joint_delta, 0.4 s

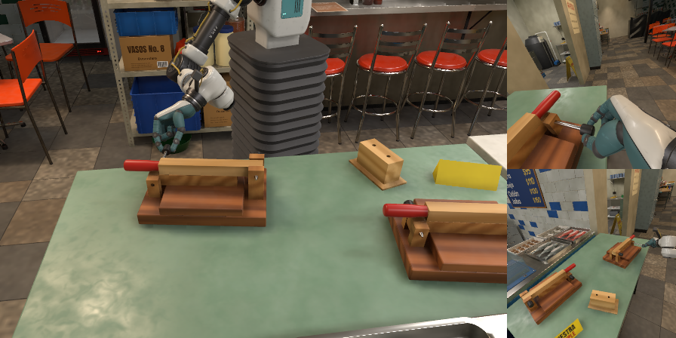R joints 2 41 103 -14 -87 138, 442 -572 911, 66 -31 -69, -43 -90 0, 7, tips 16 31 124, 16 60 125, 7 45 63, -10 43 56, -22 41 51. Torso joints 319. Base. Camera 1381 -745 1479, -75 34 -57, 41 91 0

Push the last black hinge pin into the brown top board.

R556475440485526465493t505537482i507465481m500500500r500500500l500500500
